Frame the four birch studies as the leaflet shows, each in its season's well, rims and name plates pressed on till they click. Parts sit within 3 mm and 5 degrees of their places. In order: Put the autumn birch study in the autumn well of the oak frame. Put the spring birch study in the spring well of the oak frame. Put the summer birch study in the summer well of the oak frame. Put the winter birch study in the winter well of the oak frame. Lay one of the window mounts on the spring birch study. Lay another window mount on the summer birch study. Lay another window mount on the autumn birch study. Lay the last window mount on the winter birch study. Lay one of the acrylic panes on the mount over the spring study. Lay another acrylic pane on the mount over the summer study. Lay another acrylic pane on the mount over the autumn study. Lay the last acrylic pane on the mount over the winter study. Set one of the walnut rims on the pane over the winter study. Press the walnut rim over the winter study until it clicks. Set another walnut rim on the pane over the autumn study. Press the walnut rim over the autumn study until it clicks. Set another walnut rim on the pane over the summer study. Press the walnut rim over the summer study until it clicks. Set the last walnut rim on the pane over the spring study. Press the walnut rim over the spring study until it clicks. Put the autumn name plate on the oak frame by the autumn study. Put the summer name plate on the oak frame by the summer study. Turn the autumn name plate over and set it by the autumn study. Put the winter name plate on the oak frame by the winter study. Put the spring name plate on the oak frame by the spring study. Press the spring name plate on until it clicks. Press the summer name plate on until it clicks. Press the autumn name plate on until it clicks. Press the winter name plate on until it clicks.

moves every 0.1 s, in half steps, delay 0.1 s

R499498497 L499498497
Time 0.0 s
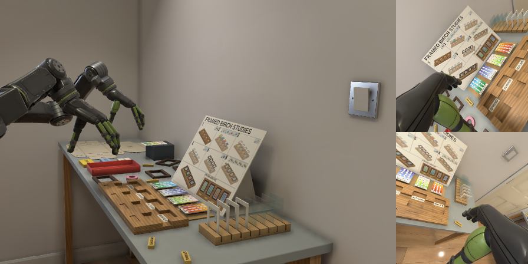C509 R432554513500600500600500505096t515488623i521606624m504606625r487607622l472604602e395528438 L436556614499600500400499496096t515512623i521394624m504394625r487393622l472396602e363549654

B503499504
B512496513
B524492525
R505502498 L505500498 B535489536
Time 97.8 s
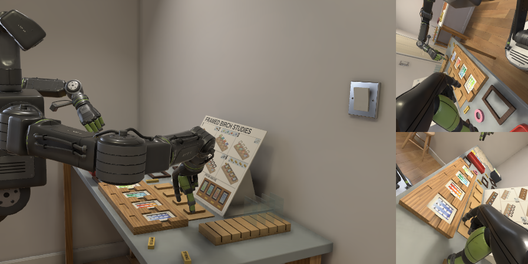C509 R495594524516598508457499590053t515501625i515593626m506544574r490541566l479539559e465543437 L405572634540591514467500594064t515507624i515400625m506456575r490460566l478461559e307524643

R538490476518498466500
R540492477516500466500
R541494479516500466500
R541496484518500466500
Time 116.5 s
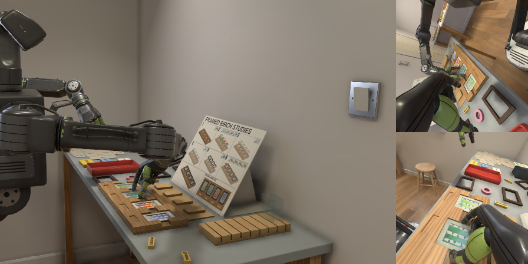C509 R452605584463591480458502591040t515509625i515585626m506544568r490541561l478540555e476547499 L405572634540591514467500594064t515507624i515400625m506456575r490460566l478461559e307524643

R499504497502498501500
R499506497504498502500
hold
Rt501503500
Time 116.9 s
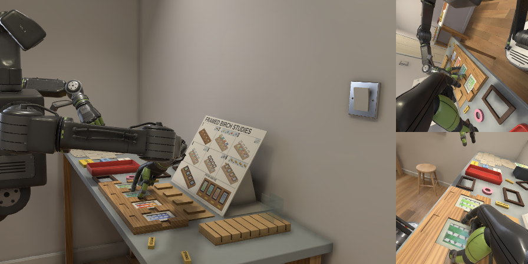C509 R451606584462591481457501590040t515509625i515585626m506544568r490541561l478540555e476548499 L405572634540591514467500594064t515507624i515400625m506456575r490460566l478461559e307524643

Rt500501500i500499500
Rt500499500i500501500
Rt500497500i500504500
Rt500497500
hold
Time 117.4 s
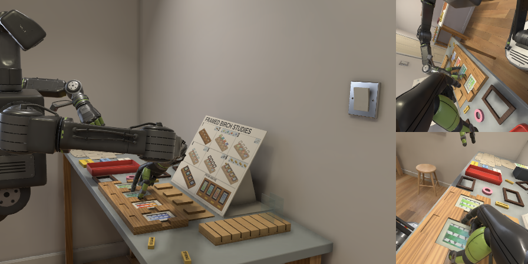C509 R451606584462591481457501590043t515507625i515587626m506544568r490541561l478540555e476548499 L405572634540591514467500594064t515507624i515400625m506456575r490460566l478461559e307524643

hold
hold
R501484498i500502500
R503468495t500496500i500506500m500500501r500500501l500500501
R512460484503500495500t500495500i500504500m500500503r500500502l500499502e506468477
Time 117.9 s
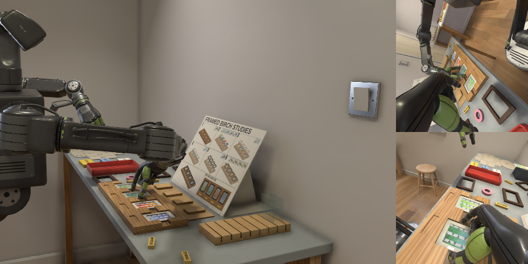C509 R452604584462591481457501590046t515505625i515589626m506544568r490541561l478540555e476548499 L405572634540591514467500594064t515507624i515400625m506456575r490460566l478461559e307524643

R524462467508500488500m500500504r500499503l501499503e510464459
R541470446512500479500m500500504r500499503l501499503e512464435
R553482430513500473500m500500503r500499503e510470416
R560486422516500470500e505474409
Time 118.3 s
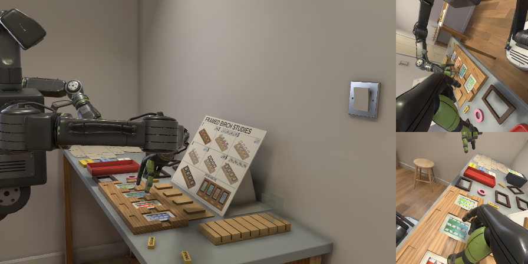C509 R459598575474596487457500590052t515501625i515593626m506543573r490540564l479539558e478541489 L405572634540591514467500594064t515507624i515400625m506456575r490460566l478461559e307523643

R562486423517500468500l500500501
R563488421516500466500
R561490420515498467500
R561490420517498468500e477494403
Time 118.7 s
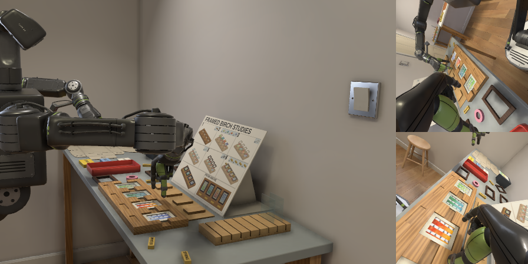C509 R474596559498600500457500590052t515501625i515593626m506543574r490540566l479539560e477536468 L405572634540591514467500594064t515507624i515400625m506456575r490460566l478461559e307523643

R562490419517500468500e471494407 Le500506500
R564490419515500467500
R564490419515500467500
R563488421516498466500
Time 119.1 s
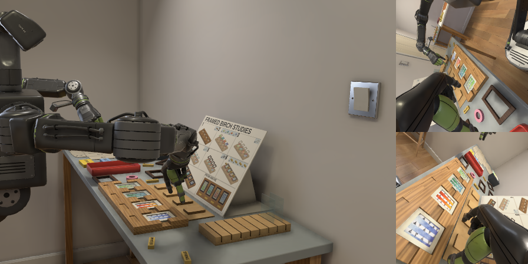C509 R489594542523597512457499590052t515501625i515593626m506543574r490540566l479539560e471536447 L405572634540590514466500594064t515507624i515400625m506456575r490460566l478461559e307524643

R563494421515498467500
R564494424517500468500
R567496432517500468500e458510447
R571498447516500466500
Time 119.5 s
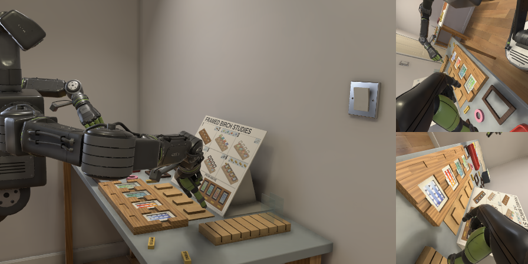C509 R504591526546585524456498590052t515501625i515593626m506543574r490540566l479539560e460540430 L405572634540590514467500594064t515507624i515400625m506456575r490460566l478461559e307524643

R576500465516500466500
R585504484517498468500
R590508502515498467500
R593512514515500467500
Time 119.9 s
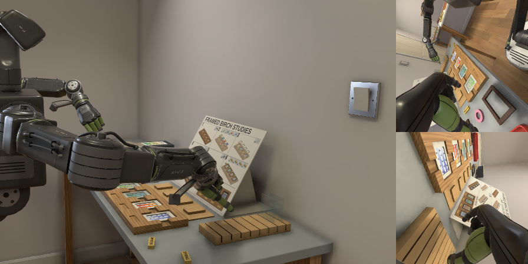C509 R522591520565568534456498590052t515501625i515593626m506543574r490540566l479539560e456543426 L405572634540590514467500594064t515507624i515400625m506456575r490460566l478461559e307524643

R590514520514500471500
R578516521510500478500
R566516520508500484500e525538545
R549514514e520524538
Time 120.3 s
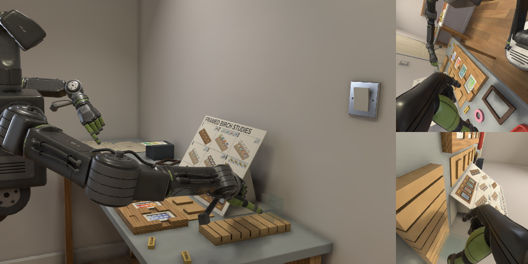C509 R541594524576552539456498590052t515501625i515593626m506543574r490540566l479539560e462553434 L405572634540591514467500594064t515507624i515400625m506456575r490460566l478461559e307524643

R533510509503500495500e515516529
R516506503e507510514
hold
hold
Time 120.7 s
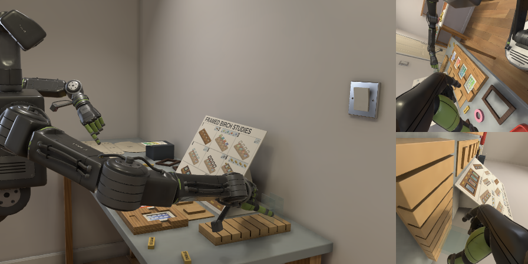C509 R548596525578548540455498589052t515501625i515593626m506543574r490540566l479539560e465557440 L405572634540591514467500594064t515507624i515400625m506456575r490460566l478461559e307524643

hold
hold
hold
R505502504
R514506509498500499500
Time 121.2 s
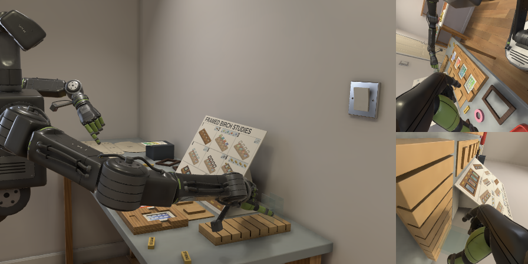C509 R548596525578548540455498590052t515501625i515593626m506543574r490540566l479539560e465557440 L405572634540591514467500594064t515507624i515400625m506456575r490460566l478461559e307524643

R519510511e510520527
R520510509
R516512508499500502500
R515508507
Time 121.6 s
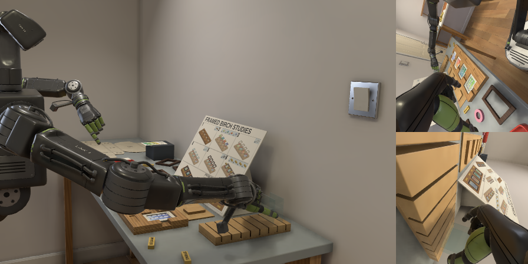C509 R552599528578549539455499589052t515501625i515593626m506543574r490540566l479539560e467560445 L405572634540591514467500594064t515507624i515400625m506456575r490460566l478461559e307524643

hold
hold
hold
Rt500505500i500496500
R501498498t500511500i500490500
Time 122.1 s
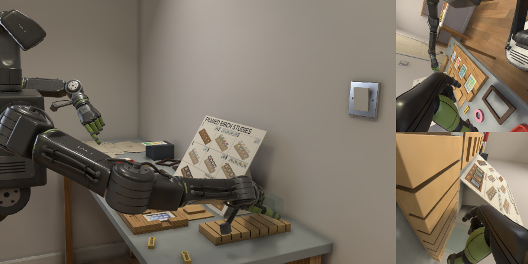C509 R553600529578549539455499589052t515501625i515593626m506543574r490540566l479539560e468561447 L405572634540591514467500594064t515507624i515400625m506456575r490460566l478461559e307524643

Rt500504500i500499500
Rt500503500i500497500m500500499r500500499l500500499
Rt500503500i500497500m500500497r500500497l500500498
R498498499l501500497
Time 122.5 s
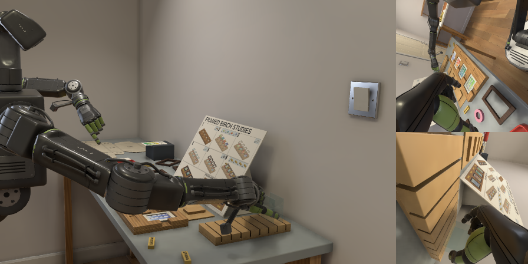C509 R553600528578549539455499589043t515507625i515588626m506543574r490540566l479539559e468561448 L405572634540591514467500594064t515507624i515400625m506456575r490460566l478461559e307524643

Rt500498500i500501500m500500502r500500502l500500501
Rt500502500i500498500m500500502r500500502l500500501
Ri500497500m500500499r500501499l500501500
Rm500500497r500500497l500501498
Rt500503500i500497500m500500497l501500497
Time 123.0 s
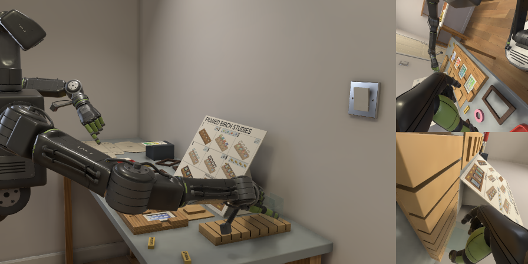C509 R553600528578549539455499589041t515508625i515585626m506543572r490540564l479540558e468561448 L405572634540591514467500594064t515507624i515400625m506456575r490460566l478461559e307524643

Rm500500497r500501498l500500498
hold
R498496499
R498484499r499500499l500500499
R496468498
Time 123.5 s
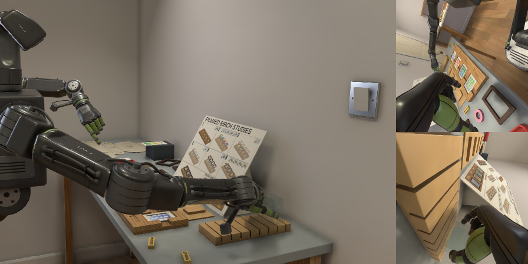C509 R553600528578549539455499589041t515509625i515585626m506543569r491541561l478540556e468561447 L405572634540591514467500594064t515507624i515400625m506456575r490460566l478461559e307524643

R485458495497500505500
R469460490494500513500
R449470483491500520500
R431484479487500527500e489446462
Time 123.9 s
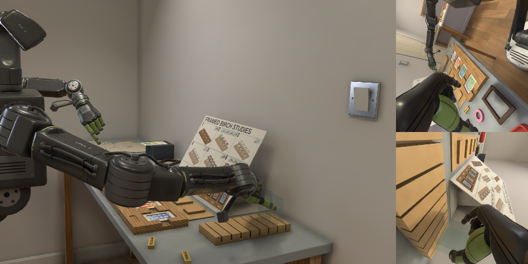C509 R550592528576553538455499590041t515509625i515585626m506543569r490541561l478540555e467555444 L405572634540591514467500594064t515507624i515400625m506456575r490460566l478461559e307524643

R423490475485502533500e485448462
R423492475484502534500
R422494477484500534500
R421492481485500533500
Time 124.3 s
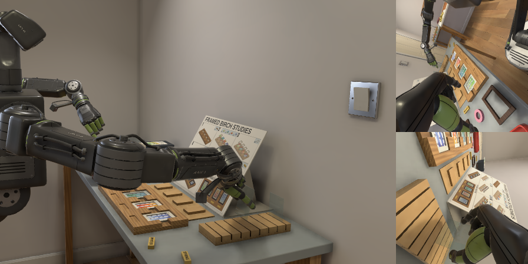C509 R533591523561573531456499590041t515509625i515585626m506543569r490541561l478540555e464545435 L405572634540591514467500594064t515507624i515400625m506456575r490460566l478461559e307524643

R422492488482500534500
R427494497482500534500
R431496510485502533500e509482509
R434500524485502533500e516484518
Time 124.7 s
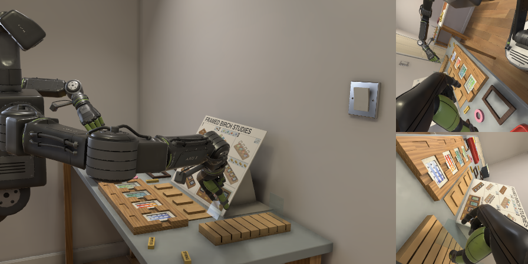C509 R516590519541589521456499590041t515509625i515585626m506543569r490541561l478540555e462541432 L405572634540591514467500594064t515507624i515400625m506456575r490460566l478461559e307524643

R436500538484500534500e523486537
R440502549482500534500e531488547
R443504557483500532500e536490561
R441506561485500533500
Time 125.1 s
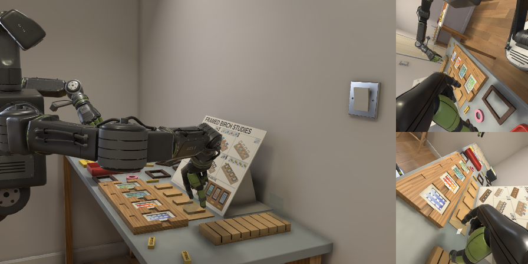C509 R501591527518598509457500590041t515509625i515585626m506543569r490541561l478540555e466537439 L405572634540591514467500594064t515507624i515400625m506456575r490460566l478461559e307524643

R444508560485500533500
R444508560483502532500
R443512562483502532500
R444516560485500533500e524508573
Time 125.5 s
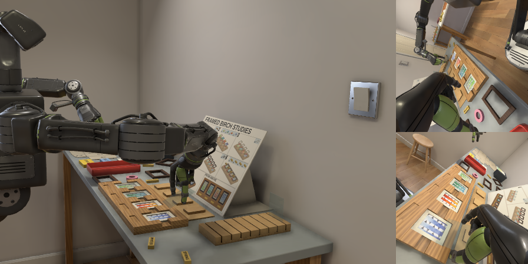C509 R487593540493600496458501591041t515509625i515585626m506543569r490541561l478540555e474537453 L405572634540591514466500594064t515507624i515400625m506456575r490460566l478461559e307524643

R444518558485500533500e519510577
R449520553487502529500e514514570
R451524543489502524500
R455522534492500518500
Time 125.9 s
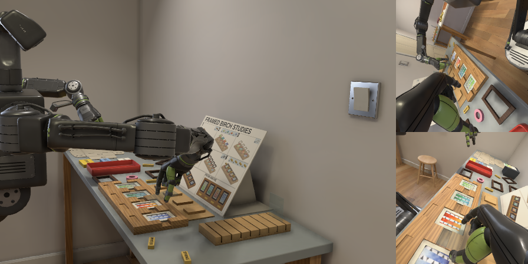C509 R474598552470594485458501591041t515509625i515585626m506543569r490541561l478540555e478540470 L405572635540591514466500594064t515507624i515400625m506456575r490460566l478461559e307524643

R466522522496500509500
R475520511
R486512502
hold
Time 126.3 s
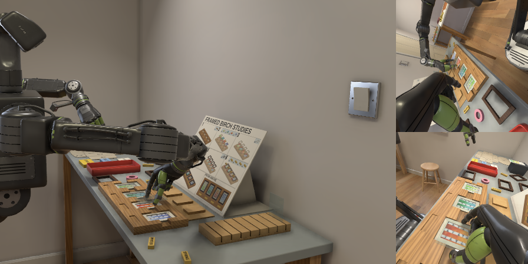C509 R466603558462590480458502591041t515509625i515585626m506543569r490541561l478540555e478544476 L405572635540591514466500594064t515507624i515400625m506456575r490460566l478461559e307525643

hold
hold
R494502499501498498500
R488506501
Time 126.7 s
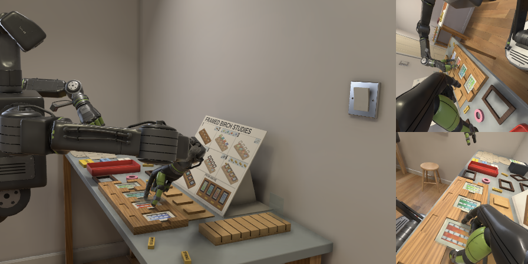C509 R466603558462590481458502591041t515509625i515585626m506543569r490541561l478540555e478544476 L405572634540591514467500594064t515507624i515400625m506456575r490460566l478461559e307525643

R488506501499500497500
R491504500
R494504499
R496504498
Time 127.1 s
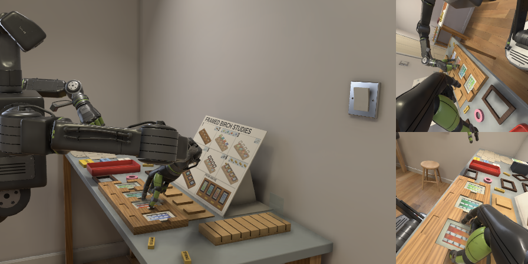C509 R464605559463591480457503590041t515509625i515585626m506543569r490541561l478540555e478544477 L405572634540591514467500594064t515507624i515400625m506456575r490460566l478461559e307525643

R498504499504500502500
R499504497
R499502497501500503500
hold
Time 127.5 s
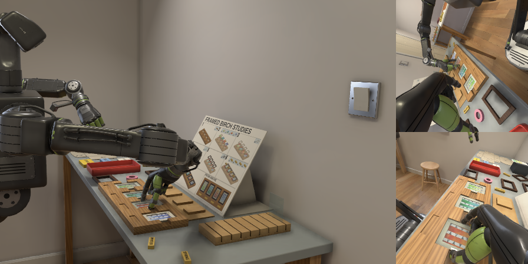C509 R463606559463591481457501590041t515509625i515585626m506543569r490541561l478540555e478546476 L405572634540591514467500594064t515507624i515400625m506456575r490460566l478461559e307525643

Rt500501500i500499500
Rt500499500i500501500
Rt500497500i500503500
hold
Ri500502500
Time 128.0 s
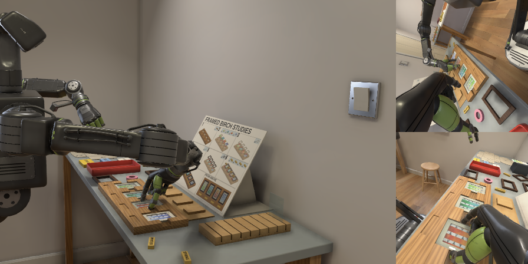C509 R463606559462591481457501590042t514507625i515586626m506543569r490541561l478540555e478546477 L405572634540591514467500594064t515507624i515400625m506456575r490460566l478461559e307525643

R501498498t500498500i500502500m500500503r500500502l500500502
Rm500500504r500499503
Rm500500504r500499504
R499498497m500500503r500500502l501500502
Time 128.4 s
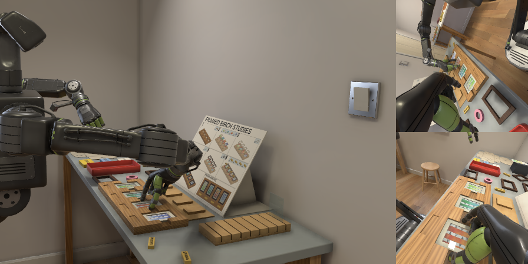C509 R463606559462591481457501590046t514505625i515589626m506543572r490540563l478540557e478546477 L405572634540591514467500594064t515507624i515400625m506456575r490460566l478461559e307525643

Rt500499500r500500502
R499496497
R499484497r500500501l500500501
R502470496501500498500t500496500i500504500
R511462485505500494500
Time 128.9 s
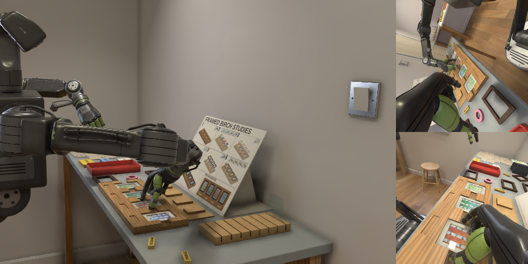C509 R463605559462591481457501590047t514504625i515589626m506543574r490540565l479540558e478545476 L405572634540591514467500594064t515507624i515400625m506456575r490460566l478461559e307525643

R524462472509500486500l501499501e499470469
R539472459510498478500e495466449
R550482448513498473500
R555488444515500472500
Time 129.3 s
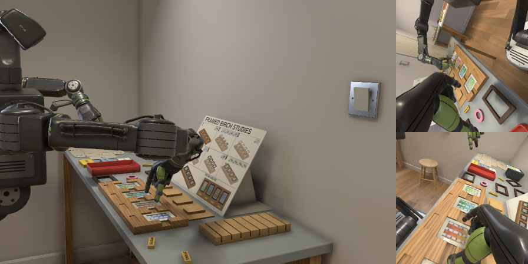C509 R469598554472595486457500590052t514501625i515593626m506543574r490540566l479539559e478539469 L405572635540590514467500594064t515507624i515400625m506456575r490460566l478461559e307523643

R558484441517500468500
R558486441515500467500
R559486439515500467500e472490427
R559488439517500468500e470494431
